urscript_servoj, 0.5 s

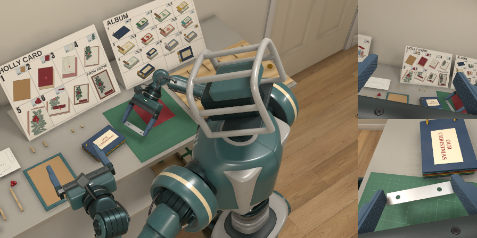R joints 36 26 -33 82 -96 79 -67, 504 -83 880, 0 76 -65, 100 3 3, 94. L joints 8 59 78 138 -76 87 18, 272 359 1326, 93 -35 -7, -35 -94 1, 110. Torso joints 414. Base. Camera -358 760 2287, 40 -52 -75, -78 -62 1
servoj([0.6330, 0.4622, -0.5765, 1.4330, -1.6786, 1.3811, -1.1703]) # right
rq_move(36) # right
servoj([0.1370, 1.0366, 1.3650, 2.4131, -1.3197, 1.5231, 0.3055]) # left
rq_move(0) # left
set_torso([0.414])
set_base([0.000, 0.000, 0.0000])

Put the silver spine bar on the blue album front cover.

servoj([0.7627, 0.1942, -0.6445, 1.1681, -1.7885, 1.2289, -1.0946]) # right
rq_move(61) # right
servoj([0.1377, 1.0386, 1.3651, 2.4119, -1.3189, 1.5226, 0.3063]) # left
